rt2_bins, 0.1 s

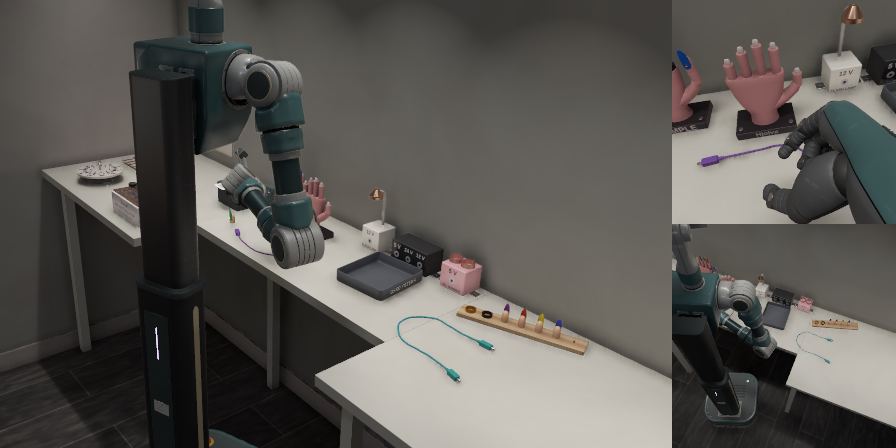R 360 45 128, 46 48 -75, 72 -70 0, 16, tips 15 25 124, 15 69 125, 6 43 74, -10 40 66, -21 39 60. Base. Camera -1089 -961 823, 81 44 -38, 49 -87 4

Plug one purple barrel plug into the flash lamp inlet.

0 128 128 128 128 128 128 212 128 128 128 128 128 128 128 128 128 128 128 128 128 128 128 130 128 129
